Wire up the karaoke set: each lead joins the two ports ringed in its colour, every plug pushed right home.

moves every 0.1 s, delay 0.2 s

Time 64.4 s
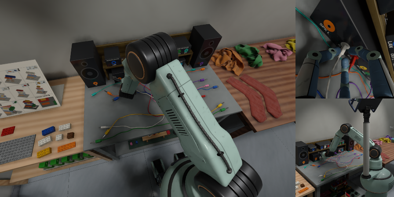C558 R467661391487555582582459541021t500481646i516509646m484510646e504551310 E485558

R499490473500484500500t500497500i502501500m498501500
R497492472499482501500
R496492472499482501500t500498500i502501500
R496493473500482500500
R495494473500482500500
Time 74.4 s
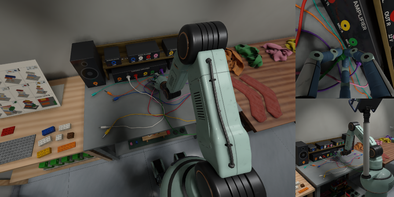C558 R514664397468548582572456554009t500485646i507503646m487509646e537551325 E485558

R499500508
R499500507499499500500
R498500506
R498500506
R498500504
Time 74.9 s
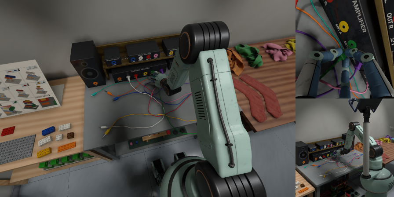C558 R514665401465550579569456558009t500485646i507503646m487509646e538551325 E485558

R499500502
hold
hold
R500499503t499507497i496498498m506492496
R499500505t499510495i491495495m511489493
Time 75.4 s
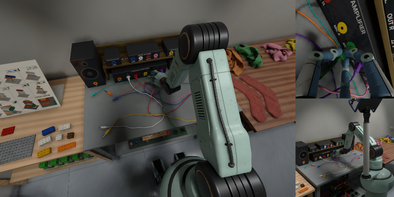C558 R513665402465550579569457558009t500485646i507503646m487509646e538551325 E485558

R498500507t499512494i489494493m513488491
R497500508t499512494
R497500509t499512494i489494494m514488491
R498501509t499514493i487493492m516487489
R498501508t499516491i486492490m518487487
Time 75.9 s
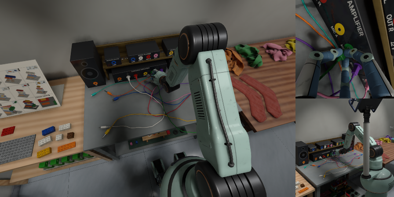C558 R512664406465550579569457558008t500486645i506503646m488509646e538552326 E485558

R497501509t499517491i485492490m519486487
R497501509t499516491
R498501508t499516491
R498501507
R498501507
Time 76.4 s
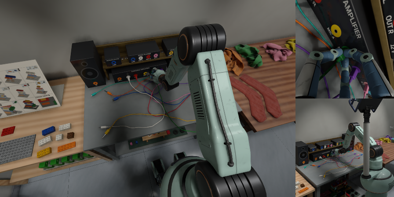C558 R511664409465550579569457558007t500486645i505502645m487508645e537553327 E485558

hold
Rt499517491i486493491
hold
Rt499517491m520487486
Rt499513494i490495494m515490491
R499501502t500504498i496498498m505496497
R500500499t500499500i501501500m499500500
R500500498t500497500i503501500m497501500
R500500498t500496500i504502500m496502500
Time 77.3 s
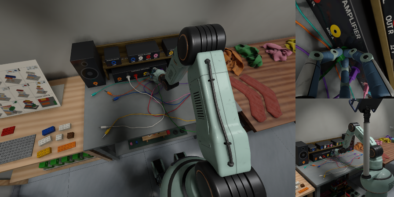C558 R511664409465551579569457558007t500486645i505502645m487508646e537553327 E485558

R500500497
R501500497t500499500
Ri508505500m500499500
Rt500500501i508505501
Rt500499501i507505501m500500501
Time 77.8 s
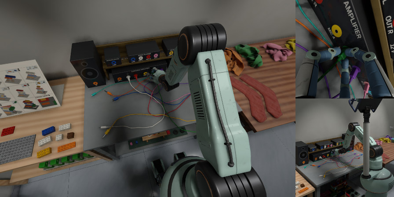C558 R512664407465550579569457558017t500481645i509504645m483511646e538552326 E485558

hold
R500499499t500499500
R501495494
R500490488500499500500i501501500
R495485481500496500500
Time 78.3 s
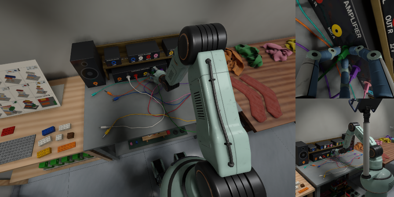C558 R512664407465550579569457558023t500481646i517509646m483510647e538552326 E485558

R487482476500493500500
R477482474499488500500
R469484474499483500500t500498500i501501500m498500499
R465487476499481500500
R462489479499481501500m499501500
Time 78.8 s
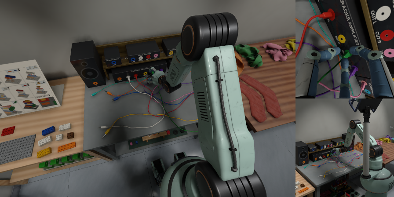C558 R506656396457551575562457565024t500480646i518510646m483511647e537543320 E485558

R459491481499481501500
R458493483499481500500
R457495485499481500500
R457497487499482500500
R456500490499482500500
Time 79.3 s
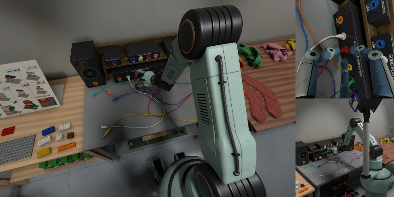C558 R484650384434552555536458583028t500478646i519511646m481511647e534539316 E485558

R455503491499481500500
R455506493499481500500
R455508495499481500500
R456511495499481500500
R456513495500482500500
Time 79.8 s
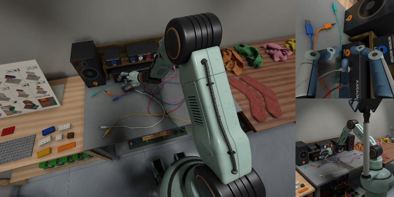C558 R459651378420553528505459591028t500478646i519511646m481511647e526544318 E485558

R456514495500482500500
R457514495500482500500
R463513496500484500500
R468511496500487500500
R473510496499489500500
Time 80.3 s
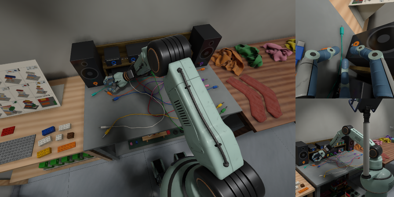C558 R435658374416554498473460587028t500478646i519511646m481511647e515561323 E485558

R478508497500491500500
R488504499500495500500
R496501499
hold
hold
